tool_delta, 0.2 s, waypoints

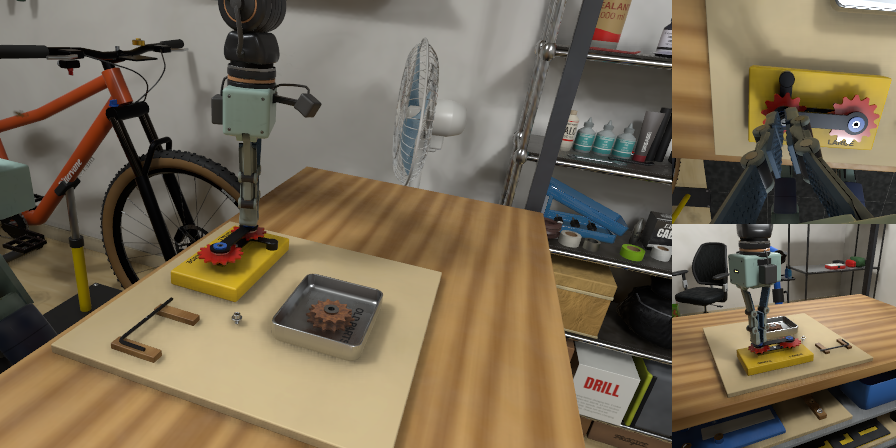R -102 283 655, 1 100 0, 2 0 -100, 6. Base. Camera 372, 4 41 91, 100 -10 0

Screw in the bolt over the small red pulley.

R500500499500500480515 B500500500
